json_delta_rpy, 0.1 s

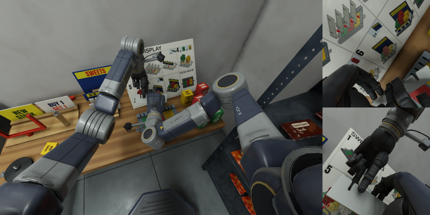R 556 -44 120, 76 -13 -64, 63 -11 77, 40, tips 15 19 125, 24 74 125, 6 75 125, -10 43 56, -22 42 51. L 577 -2 133, -52 6 -85, -84 12 53, 14, tips 15 -32 124, 24 -61 126, 6 -61 126, -10 -40 67, -21 -39 60. Base. Camera 109 -12 615, 61 -10 -79, -16 -99 0

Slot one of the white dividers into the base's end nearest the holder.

{"right": {"grip": 0.27}, "left": {"position": {"x": -0.2, "y": 0.0, "z": -0.3}}}
